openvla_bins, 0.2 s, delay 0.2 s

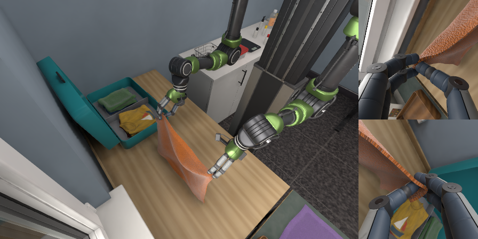R -83 -17 851, -61 76 20, -69 -40 -60, 0, tips 0 -5 144, 12 2 147, -12 2 146. L 124 195 684, -62 76 20, 23 -7 97, 0, tips 0 4 142, 12 -7 144, -12 -5 145. Base. Camera 942, 3 -64 -77

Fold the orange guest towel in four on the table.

139 128 143 134 133 124 0 128 128 128 128 128 128 128 128 128 140 129 142 132 134 124 0 128 128 128 128 128 128 128 128 128 128 128 128
